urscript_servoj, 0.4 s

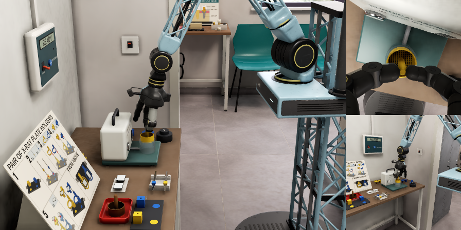R joints -19 32 -10 124 7 13 85, 642 89 118, 22 -2 -98, 15 -99 5, 7, tips 0 -17 158, 30 98 175, 0 13 160, -30 94 176. Torso joints 543. Base. Camera 618 1759 787, -4 -94 -35, -100 5 -1
servoj([-0.3248, 0.5513, -0.1724, 2.1571, 0.1290, 0.2316, 1.4838])
rq_move(244)
set_thumb([0.000, -0.017, 0.158])
set_index([0.030, 0.098, 0.175])
set_middle([0.000, 0.013, 0.160])
set_ring([-0.030, 0.094, 0.176])
set_torso([0.543])
set_base([0.000, 0.000, 0.0000])

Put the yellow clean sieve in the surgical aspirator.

servoj([-0.3087, 0.6019, -0.1531, 2.1581, 0.1418, 0.1780, 1.4738])
rq_move(255)
set_thumb([0.000, -0.012, 0.155])
set_middle([0.000, 0.005, 0.156])
set_ring([-0.030, 0.095, 0.176])
set_base([0.000, 0.000, -0.0001])
